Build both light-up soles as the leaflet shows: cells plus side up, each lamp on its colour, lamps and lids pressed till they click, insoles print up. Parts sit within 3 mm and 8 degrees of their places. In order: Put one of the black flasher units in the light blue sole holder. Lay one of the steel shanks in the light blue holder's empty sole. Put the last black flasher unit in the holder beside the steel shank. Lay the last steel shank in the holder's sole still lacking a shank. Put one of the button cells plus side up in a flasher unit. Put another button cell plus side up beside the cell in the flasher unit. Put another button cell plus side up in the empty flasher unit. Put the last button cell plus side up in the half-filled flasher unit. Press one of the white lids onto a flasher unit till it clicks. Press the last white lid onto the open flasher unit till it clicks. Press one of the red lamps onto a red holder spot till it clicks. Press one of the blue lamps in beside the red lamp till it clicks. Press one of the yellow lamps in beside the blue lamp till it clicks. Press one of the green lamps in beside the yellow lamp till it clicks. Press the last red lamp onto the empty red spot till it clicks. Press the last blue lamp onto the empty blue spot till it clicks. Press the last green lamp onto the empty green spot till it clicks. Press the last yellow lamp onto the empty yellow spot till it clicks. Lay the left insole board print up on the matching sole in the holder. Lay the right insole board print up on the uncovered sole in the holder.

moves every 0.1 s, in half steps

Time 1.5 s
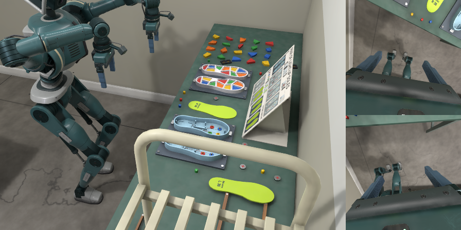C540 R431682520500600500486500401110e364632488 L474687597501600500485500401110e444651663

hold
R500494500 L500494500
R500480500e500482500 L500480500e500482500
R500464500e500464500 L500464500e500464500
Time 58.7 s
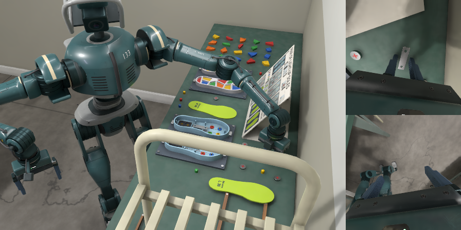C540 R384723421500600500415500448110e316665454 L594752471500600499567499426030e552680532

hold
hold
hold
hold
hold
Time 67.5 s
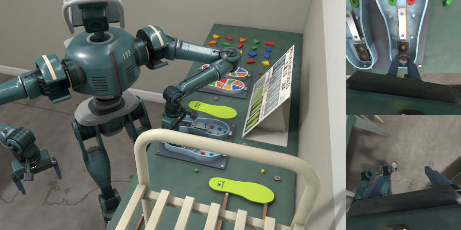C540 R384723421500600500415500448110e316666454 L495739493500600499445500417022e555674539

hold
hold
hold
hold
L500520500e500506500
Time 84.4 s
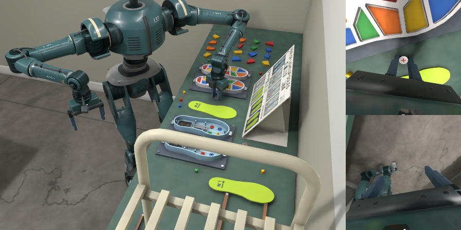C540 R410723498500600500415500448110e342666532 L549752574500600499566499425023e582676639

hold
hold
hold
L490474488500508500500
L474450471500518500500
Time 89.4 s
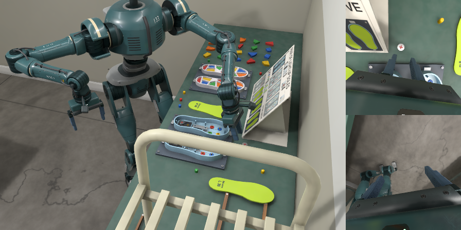C540 R410723498500600500415500448110e342666532 L566740492528594482449499414036e556674575

L568530484493516489500e501512503
L535522492496510494500
L511508498
hold
L500500500
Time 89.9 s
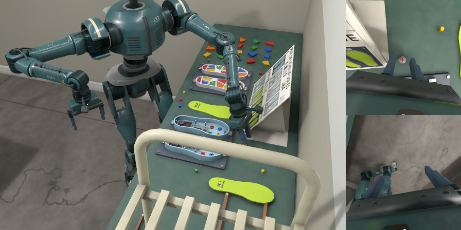C540 R409723498500600500415500448110e342666532 L572743490530593478444499417036e556676575

L500504500
L498518499
L498532499
L498536499
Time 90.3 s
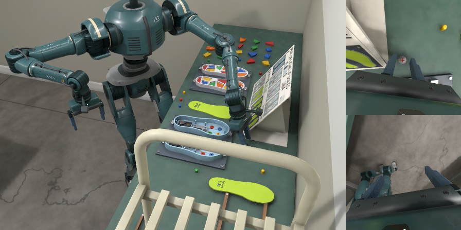C540 R410723498500600500415500448110e342666532 L572747490530593478444499417036e555678575

L500528500
L500516500
hold
L500500500
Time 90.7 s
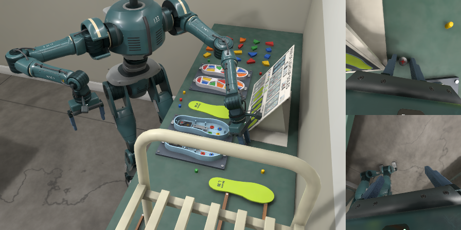C540 R410723498500600500415500448110e342666532 L573751490530593478444499417036e553680574

L497500501500500500481
L500500500
hold
L500500500
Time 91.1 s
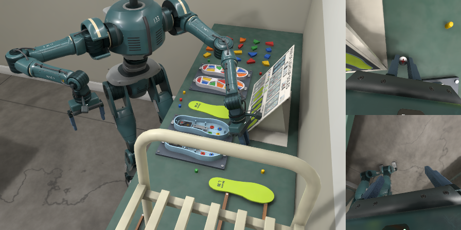C540 R410723498500600500415500448110e342666532 L572751490530593478444499417022e553680574

hold
hold
hold
L492468504500502500500
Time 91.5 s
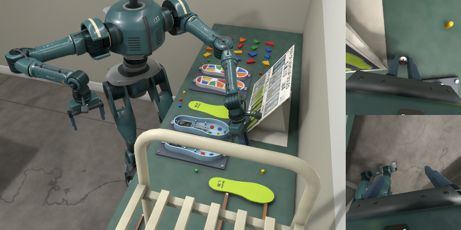C540 R410723498500600500415500448110e342666532 L572751490530593478444499417022e553680574

L479438510500506500500
L452434525498510499500
L424454538500510500500e537460528
L408472547502510501500
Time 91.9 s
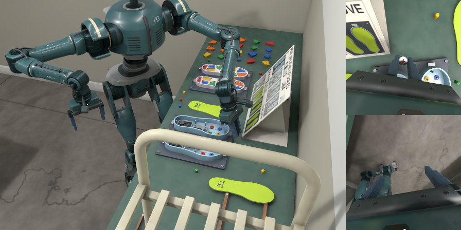C540 R410723498500600500415500448110e342666532 L560738496529592475439499421022e561672580

L401486549502510501500
L401494549500512500500
L401494549500512500500e506488507
L400492551502510501500e500488500
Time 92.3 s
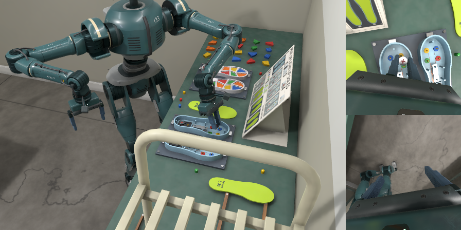C540 R410723498500600500415500448110e342666532 L539736507528592473432499426022e564669583

L399494550502510501500e490490488
L399494548502512501500
L404498548502512501500
L417508542500510500500
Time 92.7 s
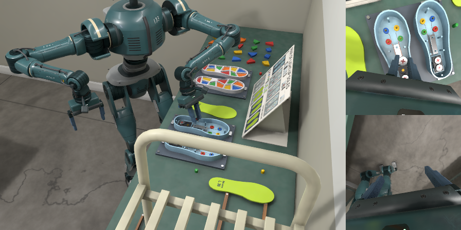C540 R410723498500600500415500448110e342666532 L519735517525592471426499432022e561668580

L434522534500508500500
L463520519
L487508506
hold
L500500500
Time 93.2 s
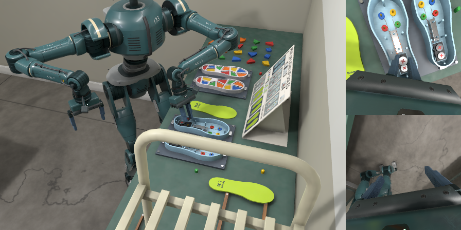C540 R410723498500600500415500448110e342666532 L512738520524592471425499434022e559671578

L500504500
L500520500
L499536502e498514499
L499536502e496516499
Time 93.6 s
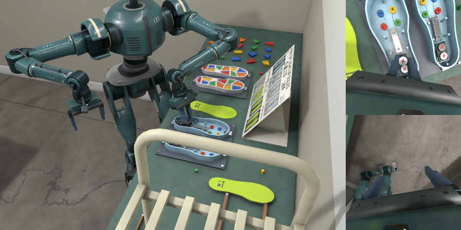C540 R410723498500600500415500448110e342666532 L512742520524593471425499434022e558672577

L500524500e498508499
L500512500
hold
hold
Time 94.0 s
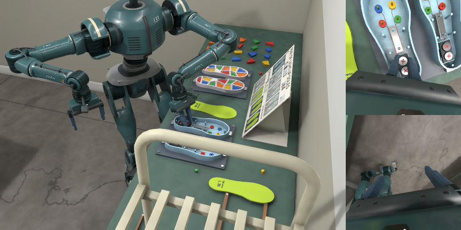C540 R409723498500600500415500448110e342665532 L512745520525592471425499434022e558673577

L500502500502500501510
L500502500502500501509
hold
hold
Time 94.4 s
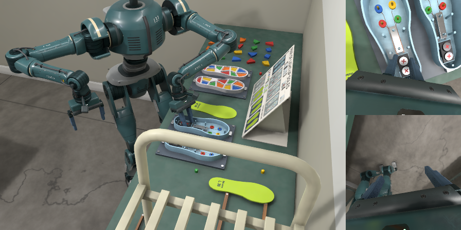C540 R410723498500600500415500448110e342665532 L512745520524593471425499434031e558673577

L501486503
L502458505499498502500
L517446523501496503500
L542454554503492503500
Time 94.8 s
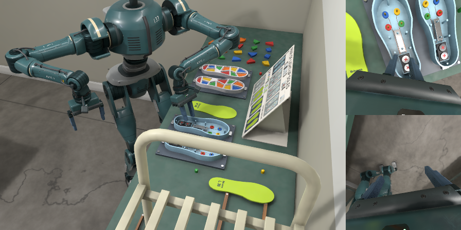C540 R409723498500600500415500448110e342665532 L514738524524593472426499433031e560670579

L560476580507490505515
L566492588507488505500e562486580
L565502590507490505500e558488587
L567504591507490505500e555494599
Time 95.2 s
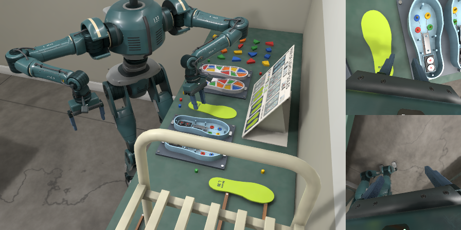C540 R409723498500600500415500448110e342666532 L528736543522595478431499427046e573667596

L567504591507490505500e549496605
L567504591504488506500e538498612
L567504591504488506500e531496620
L567504591507490505500
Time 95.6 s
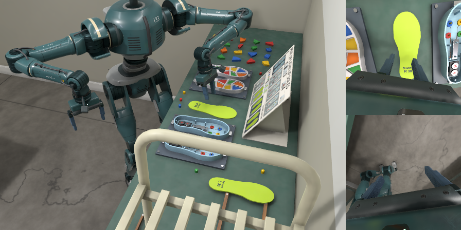C540 R410723498500600500415500448110e342666532 L542736562520596483438499422046e581666620

L567502591507490505500
L565504590506490507500
L567504591504490506500
L566504592504490506500
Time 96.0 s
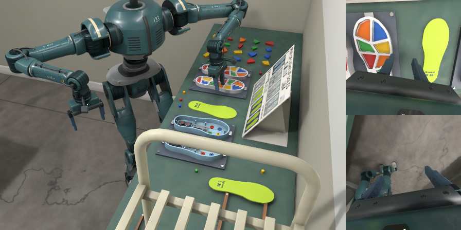C540 R410723498500600500415500448110e342666532 L556737581517598487443499418046e581667650

L564504592506488507500
L565502590506488507500
L570502587504490506500
L571504586504490506500
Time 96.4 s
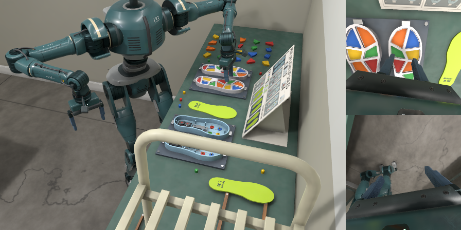C540 R410723498500600500415500448110e342666532 L570738600512599491450499414046e570668676

L574504583504490506500e443506573
L581504576504490506500e453508557
L589504566504490506500e468508535
L595502556504490506500
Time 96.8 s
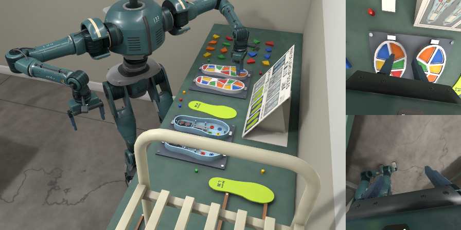C540 R410723498500600500415500448110e342666532 L587739615508600495456499410046e560669688

L600502536504490506500
L603504514504492506500
L607504492504492506500
L606504477502490505500
